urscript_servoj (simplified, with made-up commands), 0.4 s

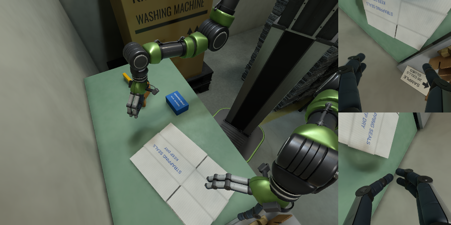R joints 15 18 86 2 -98 -40, 659 -314 1015, 65 27 -71, 63 32 71, 5, tips 0 -12 145, 12 11 147, -12 11 147. L joints -6 17 91 -15 -87 -66, 675 133 1049, 51 -43 -74, -3 85 -52, 125, tips 0 72 145, 12 -71 147, -12 -71 147. Torso joints 787. Base. Camera 793 55 1553, -36 -41 -84, -69 72 -5
right: servoj([0.2689, 0.3099, 1.4931, 0.0282, -1.7106, -0.7011])
right: rq_move(245)
right: set_thumb([0.000, -0.012, 0.145])
right: set_index([0.012, 0.011, 0.147])
right: set_middle([-0.012, 0.011, 0.147])
left: servoj([-0.1049, 0.2954, 1.5946, -0.2565, -1.5211, -1.1554])
left: rq_move(2)
left: set_thumb([0.000, 0.072, 0.145])
left: set_index([0.012, -0.071, 0.147])
left: set_middle([-0.012, -0.071, 0.147])
set_torso([0.787])
set_base([0.000, 0.000, 0.0000])

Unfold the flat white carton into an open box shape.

right: servoj([0.2691, 0.3093, 1.4915, 0.0280, -1.7092, -0.7012])
right: rq_move(244)
right: set_thumb([0.000, -0.012, 0.146])
left: servoj([-0.1052, 0.2957, 1.5918, -0.2569, -1.5194, -1.1547])
left: rq_move(1)
set_torso([0.743])
set_base([0.000, 0.000, -0.0001])
